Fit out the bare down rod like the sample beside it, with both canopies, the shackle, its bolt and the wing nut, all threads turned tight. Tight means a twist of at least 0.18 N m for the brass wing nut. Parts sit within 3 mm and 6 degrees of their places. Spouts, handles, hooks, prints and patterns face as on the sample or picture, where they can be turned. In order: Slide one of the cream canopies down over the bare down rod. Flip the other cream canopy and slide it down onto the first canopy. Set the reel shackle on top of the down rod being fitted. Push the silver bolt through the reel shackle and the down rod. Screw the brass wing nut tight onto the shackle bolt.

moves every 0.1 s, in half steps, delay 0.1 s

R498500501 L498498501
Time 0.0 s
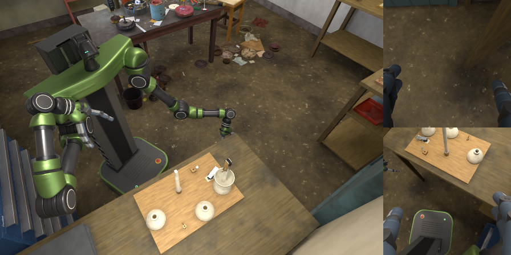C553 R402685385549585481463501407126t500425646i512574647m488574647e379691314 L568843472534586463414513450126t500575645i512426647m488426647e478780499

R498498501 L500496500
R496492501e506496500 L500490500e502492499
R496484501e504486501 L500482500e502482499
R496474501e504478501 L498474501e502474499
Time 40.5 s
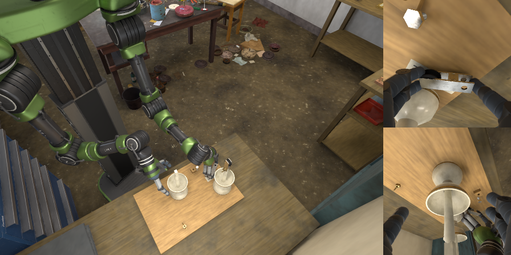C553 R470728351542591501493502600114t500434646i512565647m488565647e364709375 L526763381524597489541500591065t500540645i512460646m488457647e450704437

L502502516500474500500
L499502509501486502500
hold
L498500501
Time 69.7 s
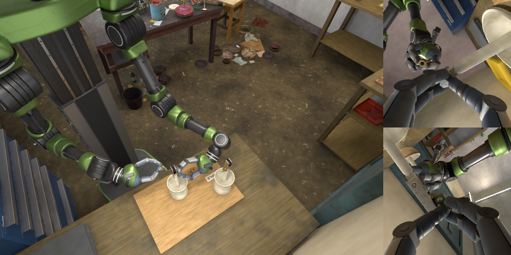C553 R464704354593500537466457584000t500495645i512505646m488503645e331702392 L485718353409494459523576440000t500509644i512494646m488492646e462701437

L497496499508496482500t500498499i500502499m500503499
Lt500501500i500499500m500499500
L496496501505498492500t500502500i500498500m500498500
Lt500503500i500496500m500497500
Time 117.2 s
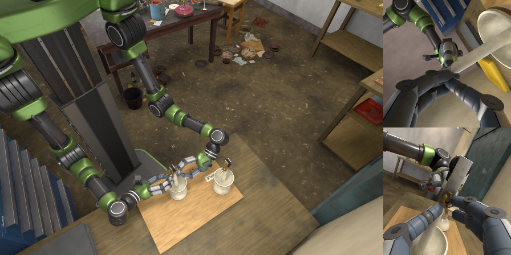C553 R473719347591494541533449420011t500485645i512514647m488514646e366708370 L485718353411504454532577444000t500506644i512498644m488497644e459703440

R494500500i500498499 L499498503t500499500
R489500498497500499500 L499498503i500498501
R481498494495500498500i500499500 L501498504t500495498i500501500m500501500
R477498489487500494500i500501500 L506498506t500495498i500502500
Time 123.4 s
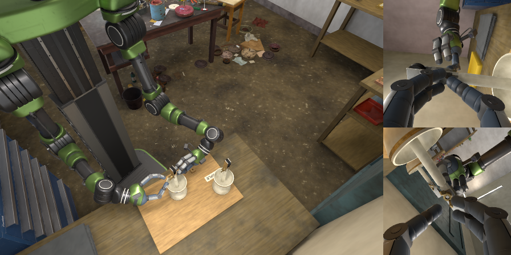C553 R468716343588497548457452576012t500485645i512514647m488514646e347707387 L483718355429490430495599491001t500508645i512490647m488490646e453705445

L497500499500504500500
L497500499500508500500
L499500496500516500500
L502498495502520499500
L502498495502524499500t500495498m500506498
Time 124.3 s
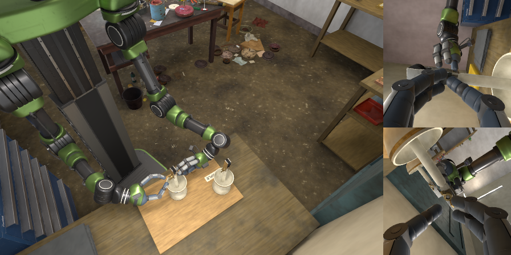C553 R468716342588497548457452576012t500485645i512514647m488514646e347707387 L484718354417490445493599493000t500508645i512492646m488490646e462701437

L497498497
hold
L493498498500500500500
hold
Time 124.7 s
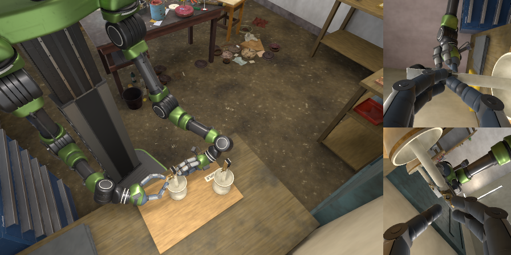C553 R468716343588497548457452576012t500485645i512514647m488514646e347707387 L484718354414490450492599494000t500507645i512493646m488490646e465700435

hold
R499500496532486518500 L496500499
R501502491558476532500
R506502494554480532500
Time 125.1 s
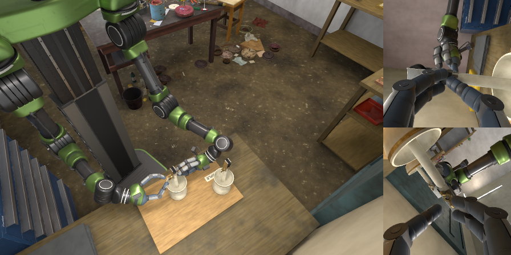C553 R468716343587497550456448573012t500485645i512514647m488514646e348707386 L484718354414490450492599493000t500507645i512493646m488490646e464700435

R513500502
R521498516508496505500
R523498522508498505500
R516500515539496524500
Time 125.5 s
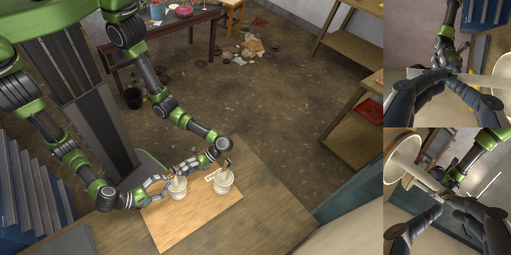C553 R471717343583496556459427555012t500485645i512514647m488514646e355708381 L484718354414490450492599493000t500507645i512493646m488490646e464700435

R509502507576494545500
R504506499601492561500m500501501
R499508498613492565500 Lt500492496m500510496
R498506501616492567500
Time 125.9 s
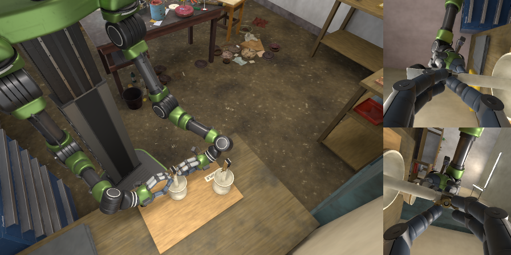C553 R473717345582493557477405522012t500485645i512514647m488514646e360709376 L484718354414490450492599493000t500507645i512493646m488490646e465700435

R494506502616494567500t500499500
R495504504616496567500 Lt500497499i500502499m500508497
R494504506616500567500 Li500503499m500505499
R494504506614502569500
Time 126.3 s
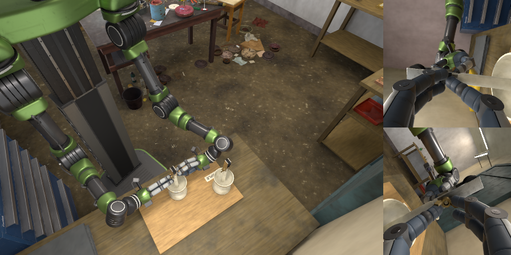C553 R473718345585488552517414453013t500484645i512515647m488515647e367708368 L484718354414490450492599493000t500507644i512493646m488491646e464700435

R492502507614502569500
R492500507613500572500
R494500506611496572500
R494498506609494573500i500500499
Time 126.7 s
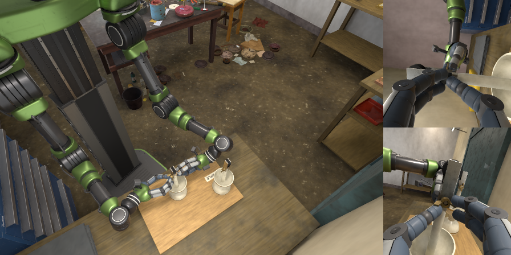C553 R473719346590493543541478411013t500484645i512515647m488515647e369708367 L484718354414490450492599493000t500508645i512493646m488491647e464700435

R494496506604494571500
R493496505573496550500
R495496504539498524500t500501500
hold
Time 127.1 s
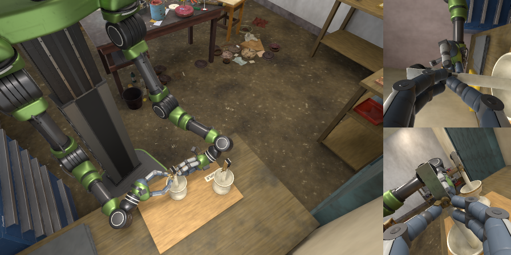C553 R472719347589504545538548421013t500484645i512515646m488515647e368708367 L484718354414490450492599493000t500508645i512492646m488491647e464700435

Ri500499500
hold
R497500499497500497500
R495500498478502487500i500499500
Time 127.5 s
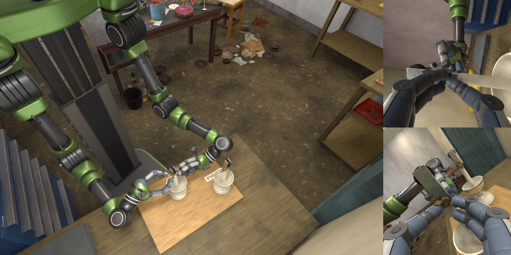C553 R472718347589504545536554424013t500485645i512515646m488515647e368708368 L484718354414490450492599493000t500508645i512492646m488491647e464700435

R494502494459504474500
R491502493445508465500
R491502493436508459500
R488500490420508448500
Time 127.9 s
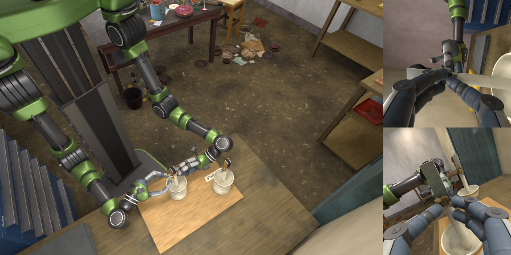C553 R471719346591501542540527412012t500485645i512514646m488515647e368708367 L484718354414490450492599493000t500508645i512493646m488491647e464700435

R486500484400508436500
R485500482386504426500
R485498482379498425500
R491496486374494429500
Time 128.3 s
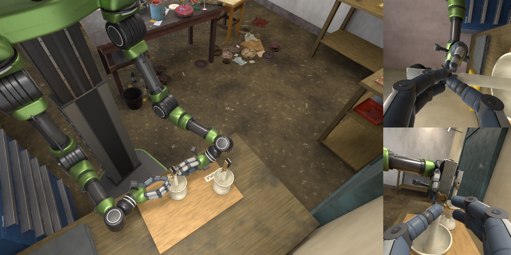C553 R469719343590489541533458416012t500485645i512514646m488515647e367708368 L484718354414490450492599493000t500508645i512493646m488491647e464700435

R497494491373496431500
R499492496372498434500
R498490501372500436500
R496490501371504436500
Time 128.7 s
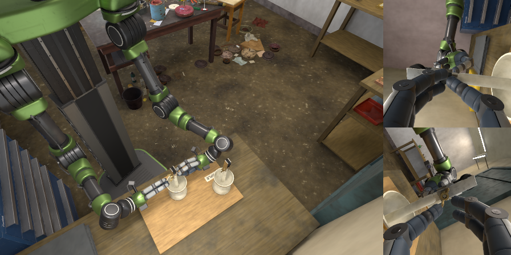C553 R469718341584488553502403474012t500485645i512514646m488515647e365708370 L484718354414490450492599493000t500508645i512493646m488491647e464700435

R496490501372508434500
R495490504375510430500
R494492506381510428500
R494494506393508432500
